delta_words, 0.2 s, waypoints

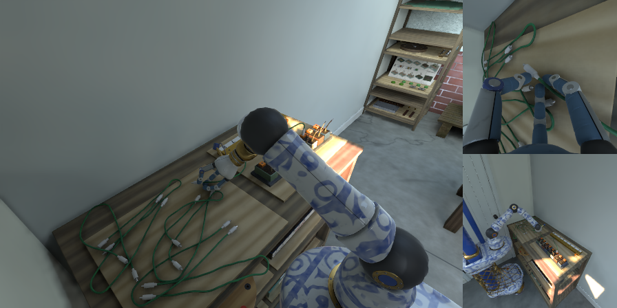R -117 658 643, -74 67 -11, 66 75 10, 14, tips 0 -24 146, 11 7 149, -7 4 147. Base. Camera 1537, -2 63 78, 100 3 0

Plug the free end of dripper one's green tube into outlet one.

R open 5t500492501i499499499m499501500 B500500500
